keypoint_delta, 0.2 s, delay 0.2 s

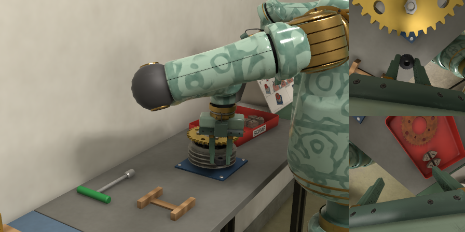R 305 350 1450, 0 100 0, -44 0 90, 110. L 123 483 1088, 0 100 0, 99 1 -15, 30. Base. Camera 1402, 0 32 95, 100 0 0

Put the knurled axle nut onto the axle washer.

R500500500 L494419572484500540520501463 B500500500
